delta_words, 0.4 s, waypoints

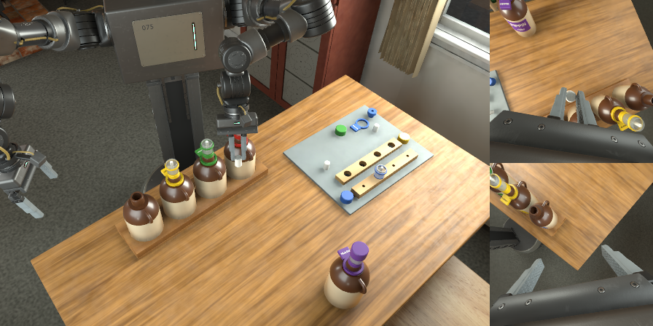R -492 845 624, 25 97 0, 1 0 -100, 110. L -18 909 807, 3 91 -41, -100 0 -8, 19. Base. Camera 1234, 0 76 65, 100 0 0

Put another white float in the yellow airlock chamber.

R left 1 tipaway 0 L left 174 up 2 away 21 cw 11 close 6 B500500500
